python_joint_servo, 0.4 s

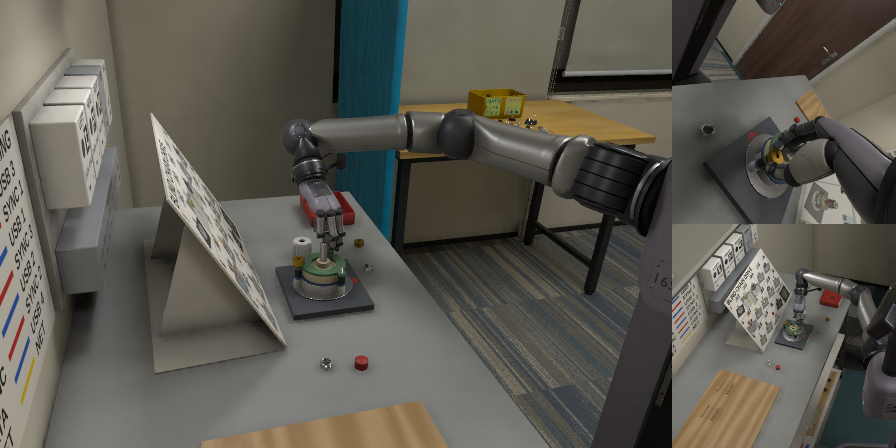R joints 110 86 65 59 -44 -100 -106, 369 -480 74, 2 12 -99, 16 98 12, 15, tips 12 25 104, 20 54 105, 6 52 106, -8 34 55. Torso joints 658. Base. Camera 872 263 546, -51 -74 -43, -83 56 4
arm.servo_j([1.918, 1.499, 1.137, 1.026, -0.775, -1.745, -1.848])
arm.gripper.move(0.015)
arm.move_thumb(0.012, 0.025, 0.104)
arm.move_index(0.020, 0.054, 0.105)
arm.move_middle(0.006, 0.052, 0.106)
arm.move_ring(-0.008, 0.034, 0.055)
torso.move(0.658)
base.move(0.000, 0.000, 0.000)

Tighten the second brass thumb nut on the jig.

arm.servo_j([1.980, 1.705, 1.193, 1.273, -0.868, -1.499, -1.477])
arm.gripper.move(0.000)
arm.move_thumb(0.013, 0.035, 0.102)
arm.move_index(0.019, 0.049, 0.104)
arm.move_middle(0.005, 0.046, 0.103)
